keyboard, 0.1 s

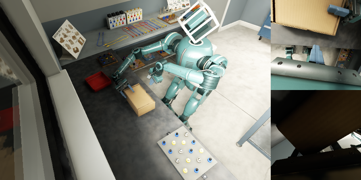R -100 856 787, 55 12 -82, 79 -38 48, 63. L 68 798 832, -30 94 17, -45 -30 84, 0. Base. Camera 1831, -4 72 69, 100 6 0

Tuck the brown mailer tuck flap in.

R> x1
